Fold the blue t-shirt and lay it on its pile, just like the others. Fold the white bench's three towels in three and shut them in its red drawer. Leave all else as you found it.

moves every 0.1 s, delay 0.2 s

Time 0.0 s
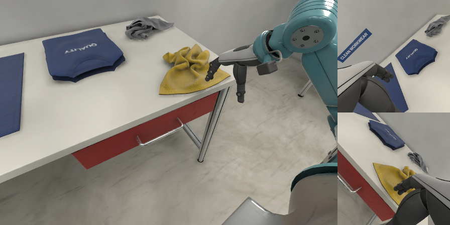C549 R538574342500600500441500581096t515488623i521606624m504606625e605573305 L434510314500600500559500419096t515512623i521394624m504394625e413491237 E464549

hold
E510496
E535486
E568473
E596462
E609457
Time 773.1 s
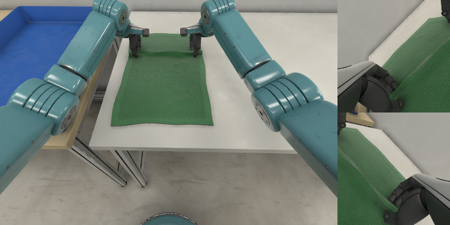C556 R524599391500600501492499600022t516531622i521567624m504570624e556564301 L467599390500600501495501400023t516469623i520433624m505429624e438567300 E500556

Rt499494502i500502501 L500502500500500500500t499505502i500499501m500501501
R500504499500500500500t499493502m500500501 Lt500500501m500500501
Rt499497501i500501501m500498501 Lt501492499i500506499m500502500
Rt500502500i500499500m500499500 Lt501485497i500510498m500505499
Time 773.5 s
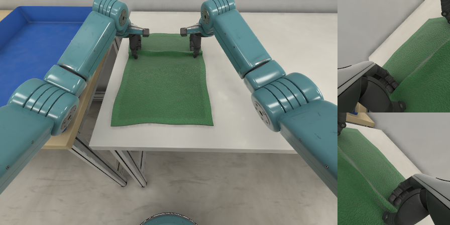C556 R524599391500600501492499600026t515528624i521568625m504569625e556564301 L467599390500600502495502400029t515474624i521431625m504430625e438567300 E500556

Rt501509498i500495499m500497499 L499503500500500500500t501485496i500510498
Rt501515497i499491498m500496499 Lt501489497i500508498m500505499
R501504500500500500500t501514496i499491498m500496499 L500502501501500500500t501493498i500505499m500504499
Rt501510497m500496499 Lt500495499i500505499
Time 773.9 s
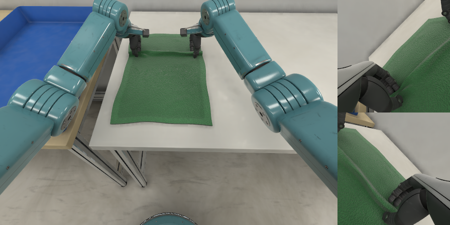C556 R524599391500600501492499600020t515531623i521566625m504567625e556564301 L467599390500600502494502400010t516461622i521440624m504434624e437567300 E500556

Rt501507498i500494499m500497500 Lm500503500
R501503500 L499502500t500494498i499506499m500503500
Rm500498500
R501504500500501500500t500506498i500494498m500497499 Lt500493498i499506498m500503500
Ri500493498 Li500507498
R501504500500500499500 Lt501492498
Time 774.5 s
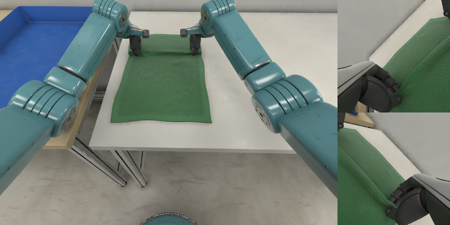C556 R524599391499600502492498600006t517540621i521561624m504563624e556565301 L467599390500600503494503400006t516460622i521441624m504438624e437568300 E500556

L499503500501500500500m500503499
R501504499500500500500 Lt500491497i500508498
Rm500497500
R501504500 Lm500503499
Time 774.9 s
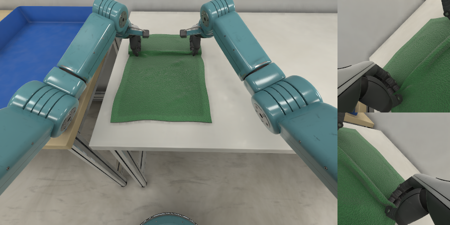C556 R524599391500600503492497600006t517540622i521560624m504562624e556565301 L467599390500600504494504400005t516460622i521441624m504439624e437568300 E500556

Li499508497
Rt499507498 Lm500503499
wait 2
Ri500493498m500497499
hold
Rt499508498
Ri499493498
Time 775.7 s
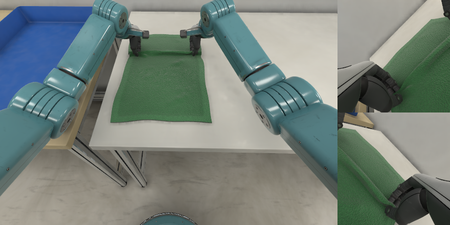C556 R524599391499600503492497600005t517541622i521560624m504561624e556566301 L467599390501600504494504400004t516460622i521442625m504440624e437568300 E500556

hold
Rm500496499
Rt500509497i500492498
hold
R501503500 L499502500
R501501499i499492497m501495499 L499500500
R501499499 L499497499
R501496499 L499494499
R501493498t499510496i500492497 L500493499
R500492498m500495498 L500492499
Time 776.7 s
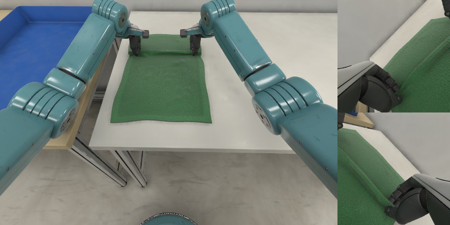C556 R524599391499600503492497600004t517541623i521559625m504561625e557566300 L467598390500600504494504400004t516460622i521442625m504440624e436568299 E500556

R500494499 L500493499
R500495500 L500495499
R500495499 L500496498
R500494497501500500500 L500494497
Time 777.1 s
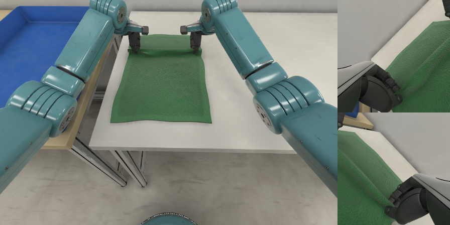C556 R524596390500600503492497600004t517541623i521559625m504561625e557565301 L467595389500600504494504400004t516460622i521442625m504440624e436568300 E500556

R500492495 L500493496501500500500
R501491494501500500500 L500491495501501500500
R501489493502499500500 L500489493501501500500
R501488492 L501487492502501500500
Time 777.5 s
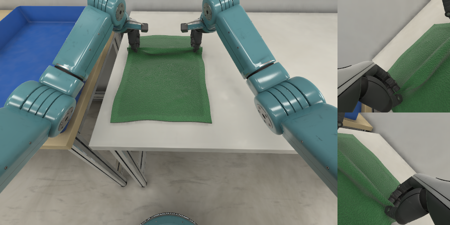C556 R524593389500600504492496600004t517541622i521559625m504561625e559566300 L467592388500600505494505400004t516460622i521442625m504440624e435568299 E500556

R501485490502500500500 L501485490502501500500
R501483488502500500500 L500483488502501500500
R501482486502499500500 L501482486503501500500e487501499
R502481485502499501500e515501499 L501482485503501500500e483498499
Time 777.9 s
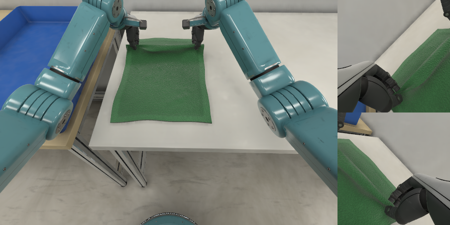C556 R525588386500600507491493599004t518541622i521559625m504561625e561568300 L468587385500600507493507401004t516460622i521442625m504440624e433569299 E500556

R501481484503499501500e520498500 L501481484502501500500e486498499
R502481483503500500500e521496500 L502481483502501499500e491500498
R502483483502500500500e518495500 L502483483502500500500
R502484484502499500500e514497499 L501485484502500500500
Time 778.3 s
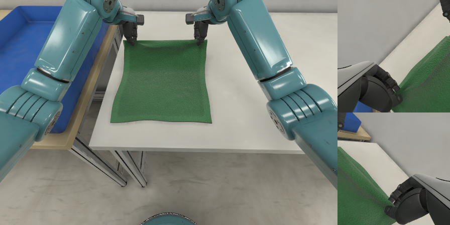C556 R525579379499599511490489599004t518541622i521559625m504561625e567569299 L468579379501599512491512401004t516460622i521442625m504440624e428569298 E500556

R502487485502499500500e509500498 L502487486502501500500
R501489487 L502489488502501500500
R501491489501500500500 L501491489
R501493491 L501493491501500500500
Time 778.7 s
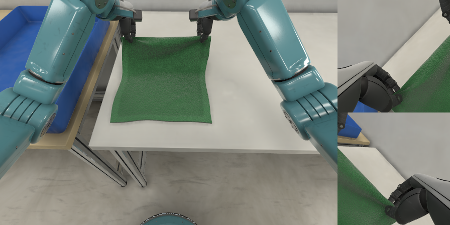C556 R526573372499599515490485598004t518541622i521559625m504561625e573568298 L469573372501599515491515402004t516460622i521442625m504440624e425570297 E500556

R501494493501500501500 L501494493
R501495495t499509497 L501495495501501500500
R501497497 L500497497
hold
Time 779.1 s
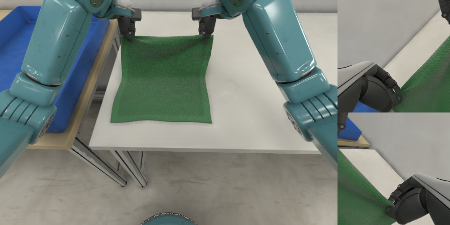C556 R526569369498599516490484598003t518541622i521559625m504561625e574568298 L469569368501599517491517402004t516460622i521442625m504440624e424570297 E500556

R500500500
hold
Ri499491497
hold
L501500500
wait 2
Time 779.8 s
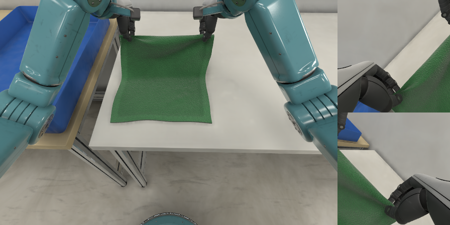C556 R526569368498599516490484598004t517541623i521559625m504561625e574568298 L469569367501598517490517402004t516460622i521441625m504440624e424571297 E500556

hold
hold
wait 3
R500497497501500500500 L500498497
R501494494 L501495494501500499500
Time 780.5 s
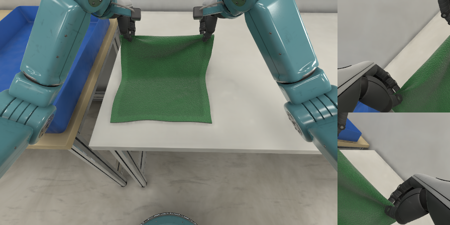C556 R526569368498599516490484598004t517541623i521559625m504561625e574568298 L470569367501598517490517402004t516460622i521441625m504440624e424571297 E500556

R502491491502499500500 L501491490502500499500
R502488488502499500500 L502488488502501500500
R502485484502499500500 L502485485502501500500
R502482481502499500500 L502482482503501500500
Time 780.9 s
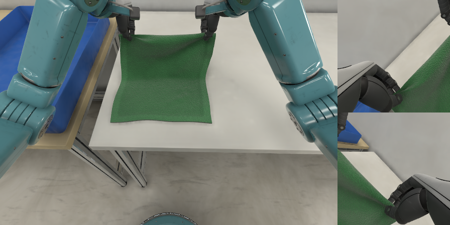C556 R527565364498598519489481598004t517541623i521559625m504561625e576569297 L470565364502598520489520403004t516460622i521441625m504440624e424571297 E500556

R502481480503499500500 L502481480503501500500
R502481481503499501500 L502481481502501500500
R502484484502499501500 L502484483502501499500
R502487486501499500500 L502487486502501499500
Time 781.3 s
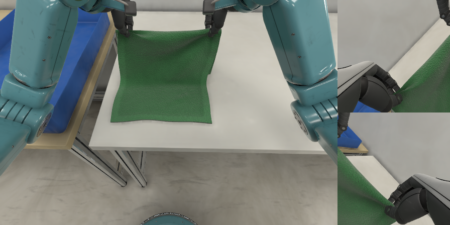C556 R528557356497597523488477596004t517541623i521559625m504561625e578568297 L471557356502597524488524404004t516459622i521441625m504440624e423569297 E500556

R502490490501500500500 L502490490501501500500
R501492493501500500500 L501493493501501500500
R501496496 L501496496
hold
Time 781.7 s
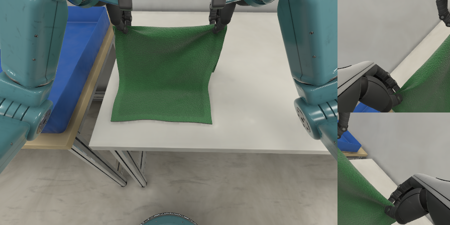C556 R529553352497597525487475596004t518541623i521559625m504561625e578566298 L472553351504596526487526404004t516459622i521441625m504440624e424568298 E500556

hold
hold
hold
R499497500 L500498500
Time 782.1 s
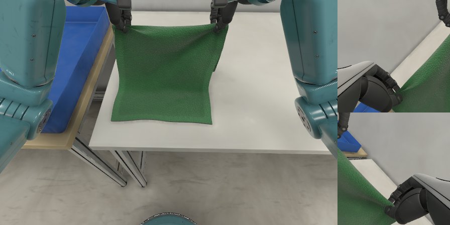C556 R529552351497597525487475596004t518541623i521559625m504561625e578566298 L472553351504596526487526404004t516459622i521441625m504440624e424568298 E500556

R500491499e499493498 L500492499e502493498
R500484499501500500500e497487495 L500484499e503486495
R500478498e496481493 L500477498501500500500e504480493
R500475499e495478493 L500475499e505477493
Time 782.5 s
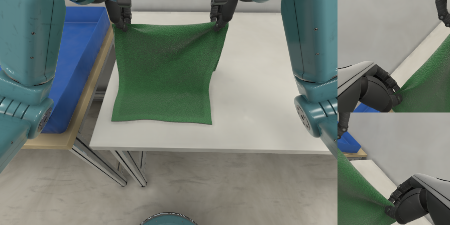C556 R529551352497597525487475596004t518541623i521559625m504561625e578566298 L472552352504597526487526404004t516459622i521441625m504440624e424569298 E500556

R500474500e495476494 L500474500e505476493
R500475500e496477494 L500475500e504476494
R500479500e497479493 L500479500e503479493
R500481500e498480492 L499481500e502480492
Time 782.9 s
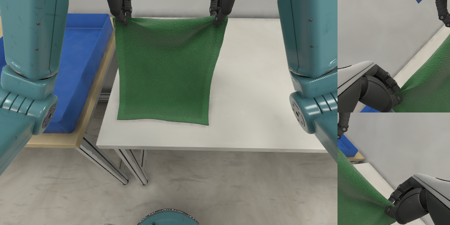C556 R529550356497597526487474596004t518541623i521559625m504561625e576566300 L472550356504596527487527405004t516459622i521441625m504440624e426568301 E500556

R500480500e498479492 L500480500e502479492
R500478500e497478493 L500478500e502477493
R500478500e497478493 L500479500e502477493
R500479500e497478493 L500479500e503478493
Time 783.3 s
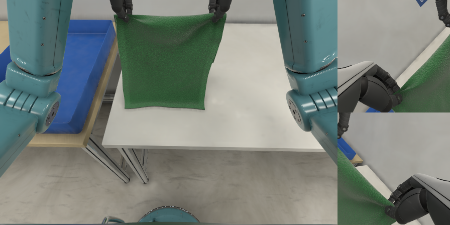C556 R529550360497597526487474596004t518541623i521559625m504561625e575566302 L472550360504596527487527405004t516459622i521441625m504440624e428568302 E500556

R500479500e497478494 L500479501e503478494
R500480501e497480494 L500480501e503479494
R500481501e496480494 L500481501e503479494
R500483501e496482493 L500483501e503481493
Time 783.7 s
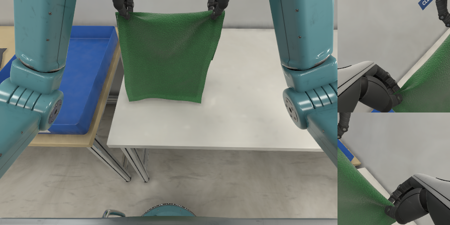C556 R528551364497597526487474596004t518541623i521559625m504561625e573566303 L472551364504596527487527405004t516459622i521441625m504440624e429568303 E500556

R500489501e497486492 L500488500e503485492
Re497494495 L500496500e503494495
L500500501500500500500e503499499
hold
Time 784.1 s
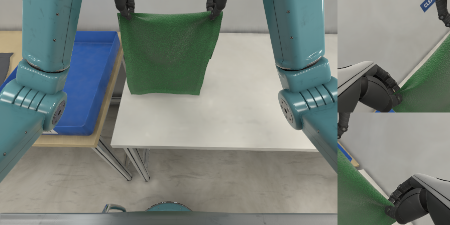C556 R528554368497597526487474596004t517541623i521559625m504561625e572568303 L472554368504596527487527405004t516459622i521441625m504440624e430569303 E500556

R500498500500500500500
hold
hold
hold
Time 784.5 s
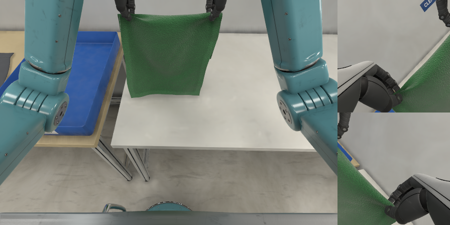C556 R528554368497597525487474596004t517541623i521559625m504561625e571567303 L472554368504596526487527404004t516459622i521441625m504440624e430569303 E500556

R501497499501500500500 L500497498
R501494496502499500500e508496500 L500494496502501500500e492496501
R501490493504499501500e513494500 L500490493504502500500e487494501
R500488491505498501500e511496499 L499488491505502499500e488496500
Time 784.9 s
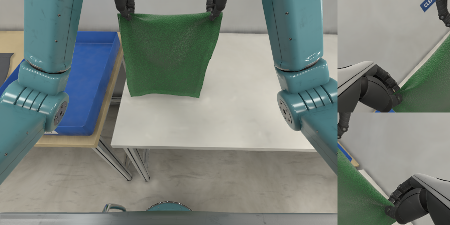C556 R529553368497596526487474596004t518541623i521559625m504561625e571567303 L472553367504596527487527405004t516459622i521441625m504440624e430569303 E500556

R500487490506498501500 L499487491505502499500
R500487491505498501500 L499487491505502499500
R501490493504499501500 L499490493504501499500
R501493495503499501500 L500493495
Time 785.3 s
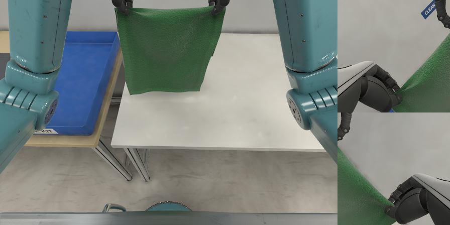C556 R529548364495594533485466593004t518541623i521559625m504561625e576566302 L472548364505594533484534407004t516459622i521441625m504440624e426567303 E500556

R500497497 L500496498501500500500
R500498499 L500498499
hold
hold
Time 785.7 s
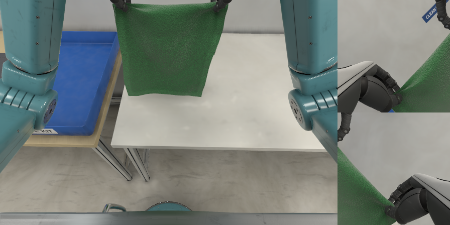C556 R529545363493593536484463592004t518541623i521559625m504561625e577566302 L472545363506593536484537408004t516459622i521441625m504440624e425567303 E500556

hold
R500500500
hold
hold
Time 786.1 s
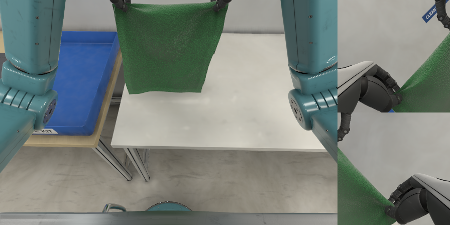C556 R529545363493593536484463592004t518541623i521559625m504561625e577566302 L472545362506593536484537408004t516459622i521441625m504440624e425567303 E500556

hold
hold
hold
hold
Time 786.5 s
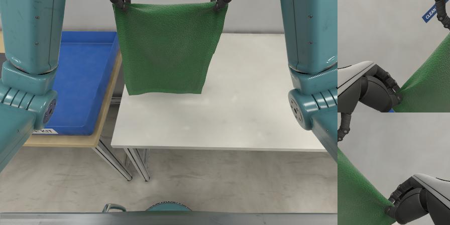C556 R529545363493593536484463592004t518541623i521559625m504561625e577566302 L472545362506593536484537408004t516459622i521441625m504440624e425567303 E500556

hold
hold
B499497500
B498494500
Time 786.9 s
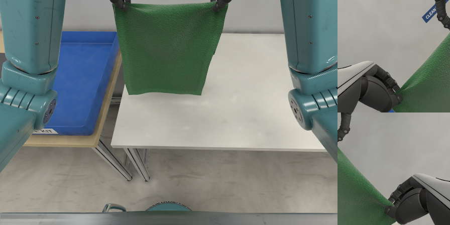C556 R529545363493593536484463592004t518541623i521559625m504561625e577566302 L472545362506593536484537408004t516459622i521441625m504440624e425567303 E500556

B498490500
B497486500
B496483500
B494479500
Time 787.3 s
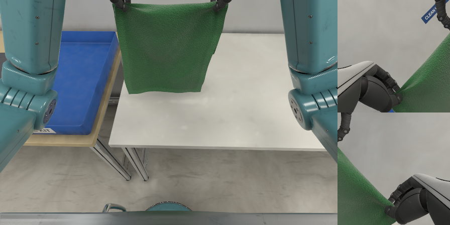C556 R529545363493593536484463592004t518541623i521559625m504561625e577566302 L472545362506593536484537408004t516459622i521441625m504440624e426567303 E500556

B493476500
B493472500
B493469500
B491465500
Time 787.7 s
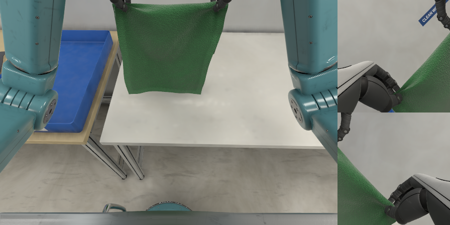C556 R529545363493593536484463592004t518541623i521559625m504561625e577566302 L472545362506593536484537408004t516459622i521441625m504440624e426567303 E500556

B490462500
B490459500
B489456500
B488453499
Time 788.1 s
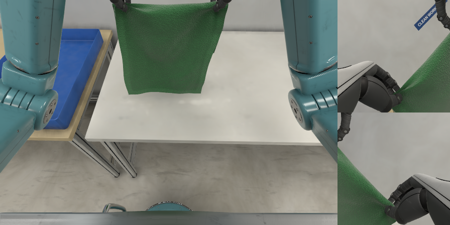C556 R529545363493593536484463592004t518541623i521559625m504561625e577566302 L472545362506593536484537409004t516459622i521441625m504440624e425567303 E500556

B487450499
B487447500
B486445500
B485443500
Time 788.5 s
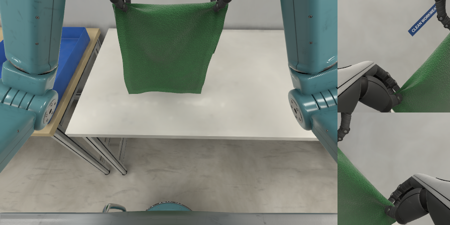C556 R529545363493593536484463592004t518541623i521559625m504561625e574566303 L472545362506593536484537408004t516459622i521441625m504440624e423567303 E500556

B485440500
B484438500
B484436500
B484435500
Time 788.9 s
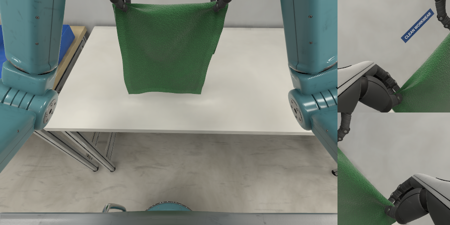C556 R529545363493593536484463592004t518541623i521559625m504561625e573566303 L472545362506593536484537408004t516459622i521441625m504440624e422567304 E500556

B483433500
B482432499
B482430499
B482429500
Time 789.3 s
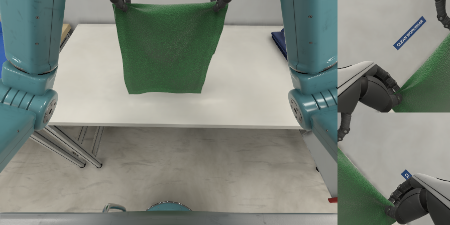C556 R529545363493593536484463592004t518541623i521559625m504561625e573566303 L472545362506593536484537408004t516459622i521441625m504440624e422567304 E500556

B482428500
B482428500
B482428500
B481427500
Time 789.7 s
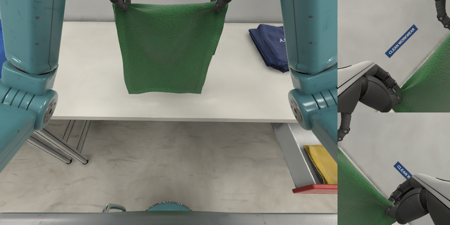C556 R529545363493593536484463592004t518541623i521559625m504561625e573566303 L472545362506593536484537408004t516459622i521441625m504440624e421567304 E500556

B481427500
B481427500
B482427499
B482428499
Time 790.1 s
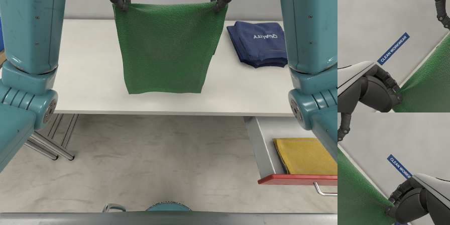C556 R529545363493593536484463592004t518541623i521559625m504561625e576566302 L472545362506593536484537408004t516459622i521441625m504440624e425567303 E500556

B482428500
B482429500
B482430500
B482432500
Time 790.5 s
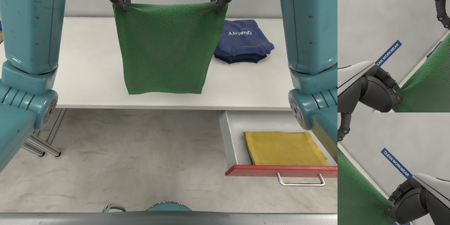C556 R529545363493593536484463592004t518541623i521559625m504561625e577566302 L472545362506593536484537408004t516459622i521441625m504440624e425567303 E500556

B483433500
B484434500
B484436499
B484438499
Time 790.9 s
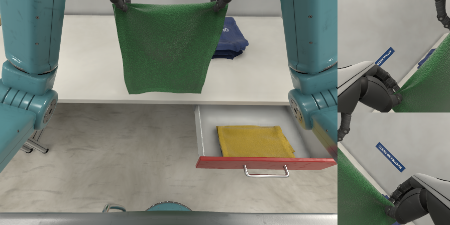C556 R529545363493593536484463592004t518541623i521559625m504561625e573566303 L472545362506593536484537408004t516459622i521441625m504440624e422567304 E500556

B485440500
B485443500
B486445500
B487447500
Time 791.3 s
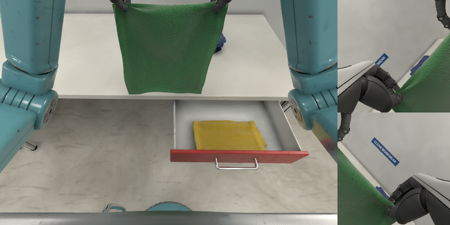C556 R529545363493593536484463592004t518541623i521559625m504561625e573566303 L472545362506593536484537408004t516459622i521441625m504440624e422567304 E500556

B487450500
B488453500
B489456500
B490459500
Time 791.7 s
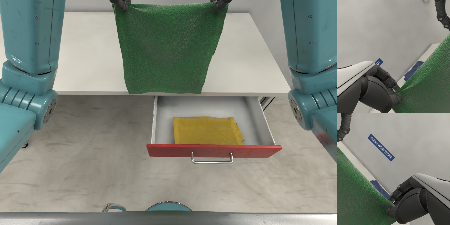C556 R529545363493593536484463592004t518541623i521559625m504561625e576566302 L472545362506593536484537408004t516459622i521441625m504440624e425567303 E500556

B490462500
B491465500
B492468500
B493472499
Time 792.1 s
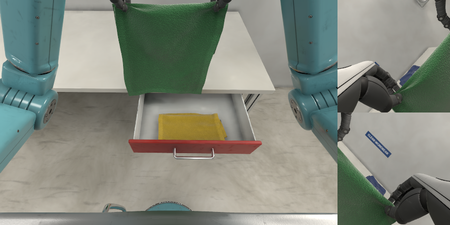C556 R529545363493593536484463592004t518541623i521559625m504561625e574566303 L472545362506593536484537408004t516459622i521441625m504440624e423567303 E500556

B494476499
B495479500
B495483501
B496486500
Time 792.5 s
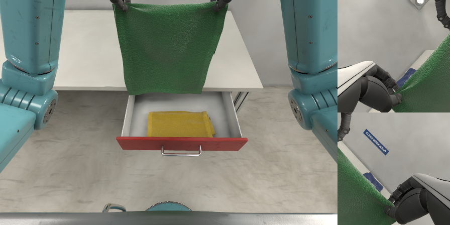C556 R529545363493593536484463592004t518541623i521559625m504561625e575566303 L472545362506593536484537408004t516459622i521441625m504440624e424567303 E500556

B497490500
B499494500
hold
hold
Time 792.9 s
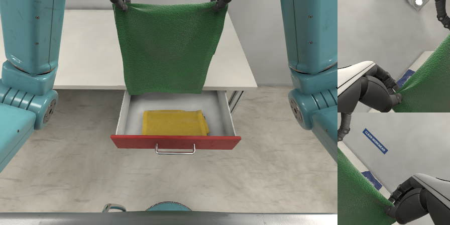C556 R529545363493593536484463592004t518541623i521559625m504561625e576566302 L472545362506593536484537408004t516459622i521441625m504440624e425567303 E500556

hold
hold
hold
hold
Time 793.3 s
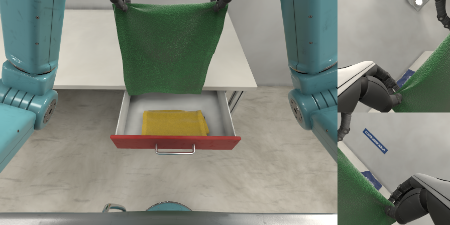C556 R529545363493593536484463592004t518541623i521559625m504561625e577566302 L472545362506593536484537408004t516459622i521441625m504440624e426567303 E500556

hold
hold
hold
hold
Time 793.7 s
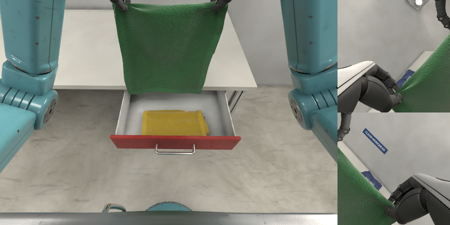C556 R529545363493593536484463592004t518541623i521559625m504561625e577566302 L472545362506593536484537408004t516459622i521441625m504440624e425567303 E500556

hold
hold
hold
hold
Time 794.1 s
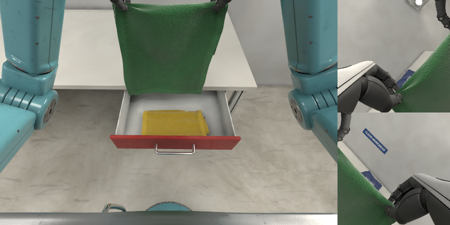C556 R529545363493593536484463592004t518541623i521559625m504561625e577566302 L472545362506593536484537408004t516459622i521441625m504440624e425567303 E500556

hold
hold
hold
hold
